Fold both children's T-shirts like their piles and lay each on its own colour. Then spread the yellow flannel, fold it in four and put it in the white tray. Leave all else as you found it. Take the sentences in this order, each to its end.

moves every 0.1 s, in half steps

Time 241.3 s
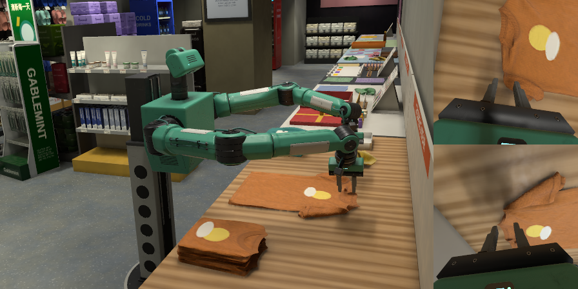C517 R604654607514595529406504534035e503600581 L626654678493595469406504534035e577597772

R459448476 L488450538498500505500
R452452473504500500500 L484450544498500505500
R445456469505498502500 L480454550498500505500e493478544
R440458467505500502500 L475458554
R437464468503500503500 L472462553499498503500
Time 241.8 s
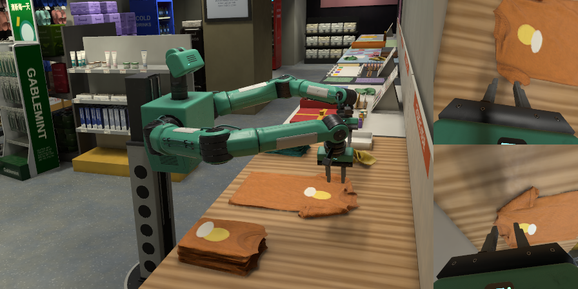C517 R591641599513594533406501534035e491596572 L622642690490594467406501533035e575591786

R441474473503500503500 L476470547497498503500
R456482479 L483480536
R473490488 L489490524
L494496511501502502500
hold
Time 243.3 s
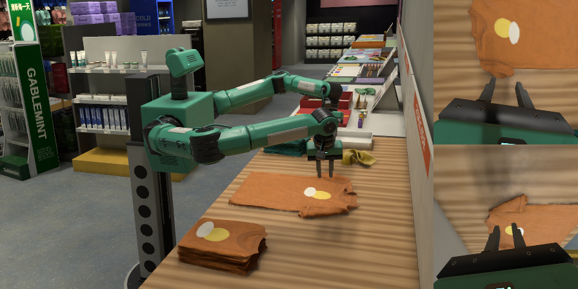C517 R584637602510595529401506514026e487594570 L607637698488595471414505551045e572588798

R514504542488470492500e528488521 L438504502503530492500
R514504542488472492500e528494521 L438506502503532492500
R514506544488470492500 L435506501503532492500e497492503
R516508543488470492500 L435506501505530491500
R517508545485470491500 L435508499504530490500
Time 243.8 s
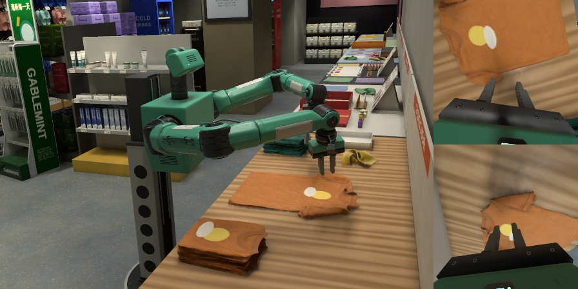C517 R589640613510597521402513485026e494592575 L590639699489597478433509574045e571586800

R517510545485470491500 L435510499502532490500
R517510545488470492500 L435510501503532492500
R517512545488470492500 L433512500503530492500
R518512547488470492500 L432514498505530491500
R517512545488470492500 L435514499505532491500e502492488
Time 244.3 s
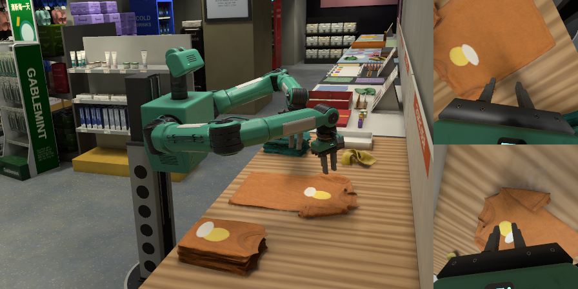C517 R594643625513598512412517456026e501592581 L573643698492598484458511590045e571586800

R518514547488470492500 L433514500503532492500
R518514547486470493500 L433514500503530492500
R518516549486470493500 L432514498503530492500
R520518552487468495500 L428518498506532493500
R521524554488470497500 L421524499507532495500e509498464
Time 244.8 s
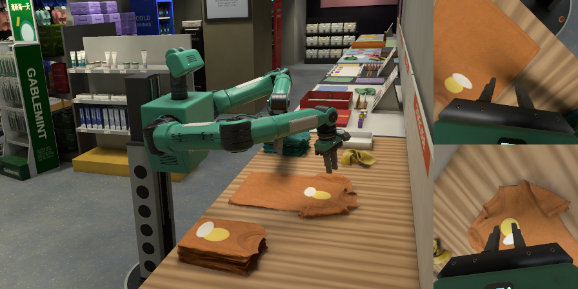C517 R599647637516599505427515433026e510593589 L556647698496599489484510598045e572584795

R522528558488470498500 L415532499505532496500e508498457
R526536561487468499500 L412540498505532496500e509500449
R527542563487470499500 L414544497507530497500
R525546554488470498500 L423548498507530497500
R521546543488472498500 L438550498506530498500
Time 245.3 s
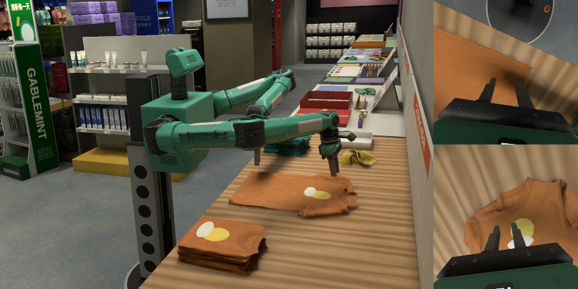C517 R607658654517599497453506412026e521597603 L532659698498600497517503598045e574584780

R515546531488474498500 L456548499506526498500
R510544519490478498500 L472544501503522497500
R507540510495488498500 L486540502501514497500
R503538503e507516510 L494536501
R503530501 L498530501
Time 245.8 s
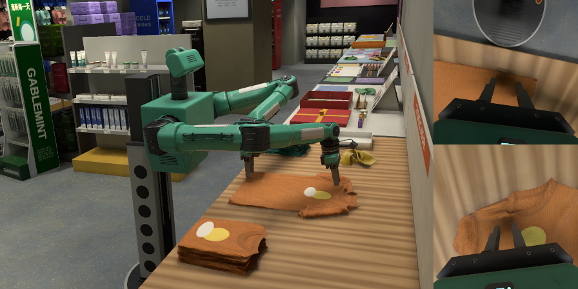C517 R610671659519598494467500406026e525602609 L525671698500600500533500594045e576591771

R500522500 L498522501
R498510501 L498512501
R498502501
hold
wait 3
L499498498
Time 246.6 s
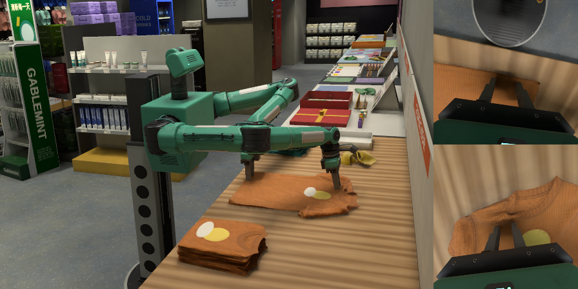C517 R610674659519598494467500406026e525603609 L526675698500600500533500594045e576593770

hold
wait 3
L497500499
L497502499
L498504501
L498504501
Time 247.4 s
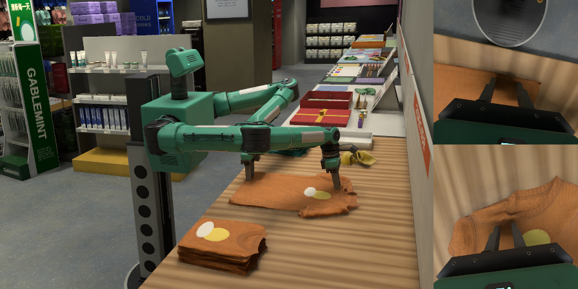C517 R610674659519598494467500406026e525603609 L526675697500600500533500594045e576593770

L498504501
L498504501
L498504501
L498504501
hold
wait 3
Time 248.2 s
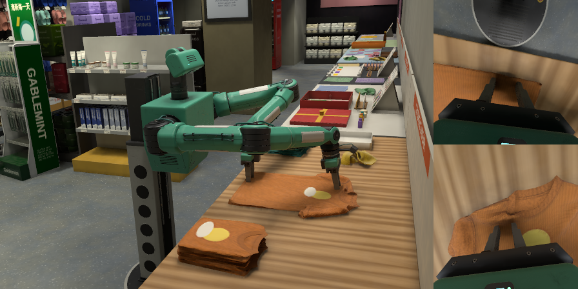C517 R610674659519598494467500406026e525603609 L526676697500600500533500594045e577594770

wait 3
R501502497
R506506493500498500500
R508510492
R508508492
R506504493
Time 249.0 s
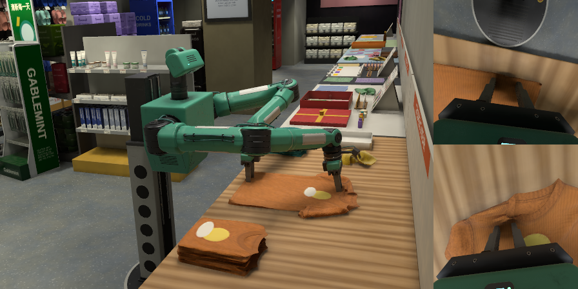C517 R612676657519598494467500405026e526605610 L526676697500600500533500594045e577594770

R507500495
R509498496
R514496496
R517498495
R520498491
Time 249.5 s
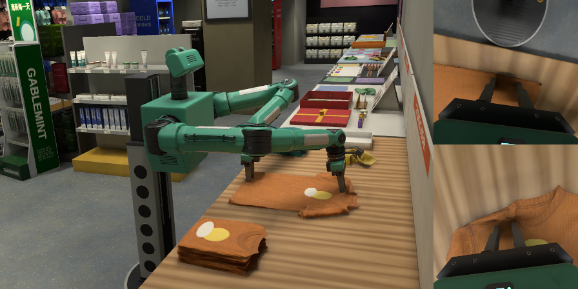C517 R616676656519598494467500406026e527606612 L526676697500600500533500594045e577594770

R522498491
R523498492
R521498493
R521498493
R522498491
